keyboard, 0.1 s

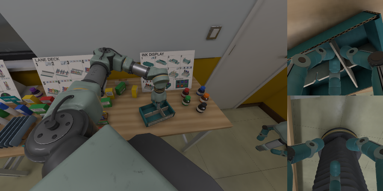R 485 418 112, 0 100 0, -23 0 -97, 40, tips 0 -28 147, 24 14 146, -24 14 147. L 94 520 386, 6 100 1, 90 -6 43, 8, tips 0 18 147, 8 -4 147, -8 -5 146. Base. Head 39 47. Camera 1407, 0 73 68, 100 0 0

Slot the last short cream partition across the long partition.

L> r10 w1
